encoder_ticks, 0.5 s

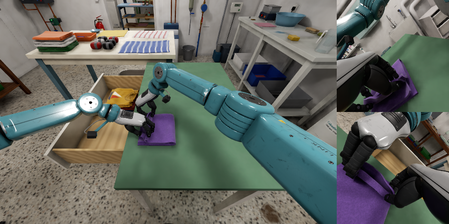R joints 88 -9 -76 37 92 -68 -48, 579 91 860, -1 -12 -99, 4 99 -12, 11, tips 15 33 124, 21 59 126, 5 59 125. L joints 78 49 -83 100 121 -43 -61, 473 92 860, 0 -32 -95, -3 95 -32, 11, tips 15 -34 124, 21 -58 125, 4 -62 125. Torso joints 240. Base. Head 0 46. Camera 176 0 1296, 70 0 -72, 0 -100 0
3050,1943,1178,2464,3093,1274,1505,11,15,33,124,21,59,126,5,59,125,2936,2607,1100,3184,3421,1554,1356,11,15,-34,124,21,-58,125,4,-62,125,240,0,0,2048,2049,2570

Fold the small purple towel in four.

3067,1957,1113,2484,3172,1318,1501,25,15,27,124,21,67,125,4,67,125,2950,2610,1089,3190,3402,1548,1377,24,15,-27,124,21,-67,125,4,-67,125,241,0,0,2048,2047,2569
